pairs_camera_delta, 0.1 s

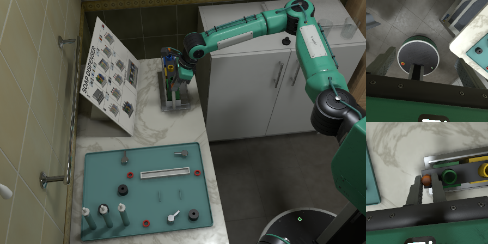R -33 -141 1403, -37 59 72, -13 -79 59, 17. L 144 358 751, 0 61 79, -56 -66 50, 110. Base. Camera 1175, 0 -61 -79

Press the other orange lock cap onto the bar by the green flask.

R: position x=+1 y=+9 z=+12 rotation rx=-0.1 ry=+1.2 rz=-0.9 grip=-9 | L: position x=-2 y=-1 z=+1 rotation rx=-0.1 ry=+0.1 rz=-0.1 | base forward=+0 left=+0 turn_left=+0.0
